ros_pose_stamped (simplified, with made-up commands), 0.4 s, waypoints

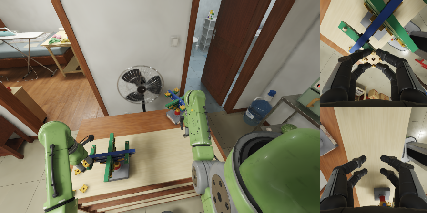R 434 -359 1050, 0 1 -100, -96 27 0, 32, tips 19 -24 147, 18 24 147, -18 24 147, -18 -24 147. L 469 179 1071, 0 0 -100, -90 -44 0, 9, tips 19 12 146, 18 -14 146, -18 -12 146, -18 12 146. Base. Head -25 45. Camera 107 -35 1682, 64 -30 -70, -42 -91 0
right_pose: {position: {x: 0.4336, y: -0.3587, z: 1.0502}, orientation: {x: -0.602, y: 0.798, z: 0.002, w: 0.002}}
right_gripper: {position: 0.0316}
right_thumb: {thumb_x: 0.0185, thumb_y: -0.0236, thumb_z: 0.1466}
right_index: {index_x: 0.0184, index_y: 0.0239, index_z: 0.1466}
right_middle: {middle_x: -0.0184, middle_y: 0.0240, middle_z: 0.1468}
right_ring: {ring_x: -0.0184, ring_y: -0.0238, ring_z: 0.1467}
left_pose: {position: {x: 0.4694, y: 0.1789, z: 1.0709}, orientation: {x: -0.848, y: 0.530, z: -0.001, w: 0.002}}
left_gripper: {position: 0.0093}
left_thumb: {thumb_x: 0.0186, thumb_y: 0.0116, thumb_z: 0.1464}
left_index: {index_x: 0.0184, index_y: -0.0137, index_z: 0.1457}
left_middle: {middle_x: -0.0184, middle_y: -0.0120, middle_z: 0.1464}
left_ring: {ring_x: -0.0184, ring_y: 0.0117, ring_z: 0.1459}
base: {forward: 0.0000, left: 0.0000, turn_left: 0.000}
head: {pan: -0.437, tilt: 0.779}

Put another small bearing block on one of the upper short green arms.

right_pose: {position: {x: 0.4336, y: -0.3586, z: 1.0503}, orientation: {x: -0.602, y: 0.798, z: 0.002, w: 0.001}}
right_thumb: {thumb_x: 0.0185, thumb_y: -0.0237, thumb_z: 0.1466}
right_index: {index_x: 0.0184, index_y: 0.0236, index_z: 0.1464}
right_middle: {middle_x: -0.0184, middle_y: 0.0241, middle_z: 0.1467}
right_ring: {ring_x: -0.0184, ring_y: -0.0244, ring_z: 0.1466}
left_pose: {position: {x: 0.4707, y: 0.1785, z: 1.0684}, orientation: {x: -0.848, y: 0.530, z: -0.001, w: 0.002}}
left_gripper: {position: 0.0000}
left_thumb: {thumb_x: 0.0179, thumb_y: 0.0062, thumb_z: 0.1442}
left_index: {index_x: 0.0204, index_y: -0.0057, index_z: 0.1427}
left_middle: {middle_x: -0.0164, middle_y: -0.0031, middle_z: 0.1425}
left_ring: {ring_x: -0.0164, ring_y: 0.0028, ring_z: 0.1431}
base: {forward: 0.0000, left: 0.0001, turn_left: 0.000}
head: {pan: -0.436, tilt: 0.779}
